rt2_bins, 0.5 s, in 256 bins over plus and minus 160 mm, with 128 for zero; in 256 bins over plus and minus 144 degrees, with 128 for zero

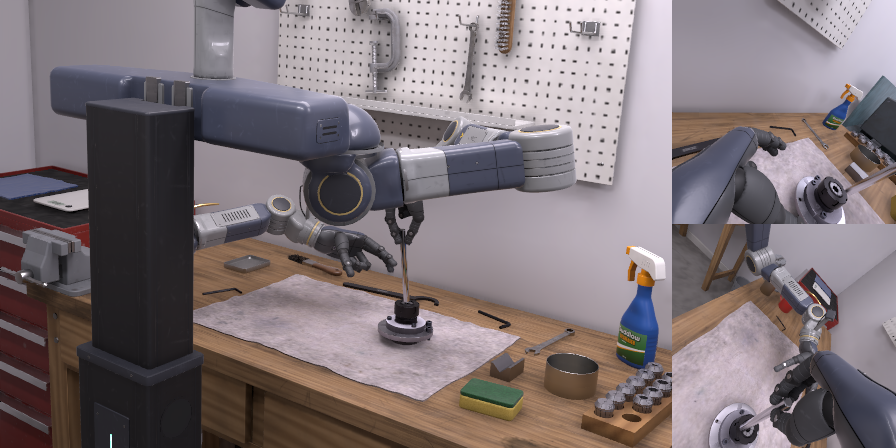R 450 -100 226, 9 3 -100, -4 100 3, 2, tips 15 35 123, 25 50 125, 6 52 125, -10 43 55, -22 42 50. L 524 20 118, -27 -84 -47, -95 30 0, 93, tips 15 7 124, 24 -101 125, 7 -101 125, -10 -40 66, -22 -39 59. Base. Camera -932 -956 677, 78 57 -26, 60 -80 4

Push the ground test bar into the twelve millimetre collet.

0 142 116 126 136 131 129 255 128 128 128 128 128 128 128 128 128 128 128 128 128 128 128 128 128 128 128 128 128 7 128 128 128 128 128 128 128 128 128 128 128 128 128 128 128 128 128 128
